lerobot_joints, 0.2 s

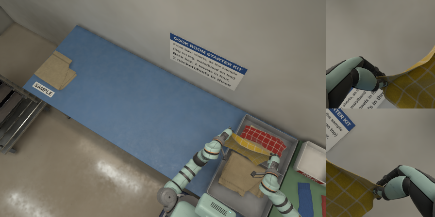R joints 130 70 -70 105 90 -93 93, 591 -143 416, 54 2 -84, 84 4 54, 0, tips 15 39 103, 18 45 106, 4 32 102. L joints 99 8 13 102 59 -149 64, 594 112 418, 54 -8 -84, -83 13 -54, 0, tips 13 -38 104, 19 -42 105, 4 -35 104. Torso joints 148. Base. Camera 134 229 1707, 28 20 -94, 53 -85 -2
{"right_j1.pos": 130.1, "right_j2.pos": 70.3, "right_j3.pos": -69.6, "right_j4.pos": 105.3, "right_j5.pos": 90.2, "right_j6.pos": -92.8, "right_j7.pos": 93.0, "right_grip.pos": 0, "right_thumb_x.pos": 15.3, "right_thumb_y.pos": 38.9, "right_thumb_z.pos": 103.5, "right_index_x.pos": 18.2, "right_index_y.pos": 44.8, "right_index_z.pos": 106.2, "right_middle_x.pos": 4.1, "right_middle_y.pos": 32.1, "right_middle_z.pos": 101.7, "left_j1.pos": 98.9, "left_j2.pos": 7.7, "left_j3.pos": 12.8, "left_j4.pos": 102.0, "left_j5.pos": 58.6, "left_j6.pos": -149.2, "left_j7.pos": 63.7, "left_grip.pos": 0, "left_thumb_x.pos": 13.3, "left_thumb_y.pos": -38.4, "left_thumb_z.pos": 103.9, "left_index_x.pos": 19.1, "left_index_y.pos": -41.8, "left_index_z.pos": 105.4, "left_middle_x.pos": 3.7, "left_middle_y.pos": -35.5, "left_middle_z.pos": 103.9, "t1.pos": 147.9, "forward.pos": 0.0, "left.pos": 0.0, "turn_left.pos": 0.0}

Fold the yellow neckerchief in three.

{"right_j1.pos": 130.3, "right_j2.pos": 70.0, "right_j3.pos": -69.7, "right_j4.pos": 105.2, "right_j5.pos": 90.2, "right_j6.pos": -93.1, "right_j7.pos": 93.2, "right_grip.pos": 0, "right_thumb_x.pos": 17.4, "right_thumb_y.pos": 69.3, "right_thumb_z.pos": 84.3, "right_index_x.pos": 15.3, "right_index_y.pos": 19.3, "right_index_z.pos": 92.2, "right_middle_x.pos": 5.1, "right_middle_y.pos": 26.3, "right_middle_z.pos": 97.7, "left_j1.pos": 98.8, "left_j2.pos": 7.7, "left_j3.pos": 13.1, "left_j4.pos": 102.2, "left_j5.pos": 58.8, "left_j6.pos": -149.3, "left_j7.pos": 63.7, "left_grip.pos": 0, "left_thumb_x.pos": 18.3, "left_thumb_y.pos": -70.8, "left_thumb_z.pos": 82.8, "left_index_x.pos": 14.3, "left_index_y.pos": -17.0, "left_index_z.pos": 90.5, "left_middle_x.pos": 5.3, "left_middle_y.pos": -26.0, "left_middle_z.pos": 97.3, "t1.pos": 147.8, "forward.pos": 3.9, "left.pos": -34.5, "turn_left.pos": -0.1}
